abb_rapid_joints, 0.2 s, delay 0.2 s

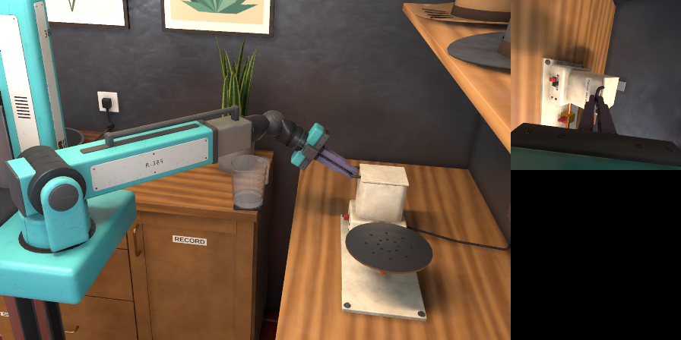R joints -46 89 95 -52 -52 -25, 709 448 205, 87 2 -49, 49 1 87, 8. Torso joints 683. Camera 603 -860 848, -12 89 -45, 99 14 3
MoveAbsJ [-46.2,89.4,94.7,-51.9,-51.8,-25.5], vmax, fine, tool0;
g_MoveTo 7.7;
Set_torso [683.3];

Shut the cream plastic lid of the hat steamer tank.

g_MoveTo 29.7;
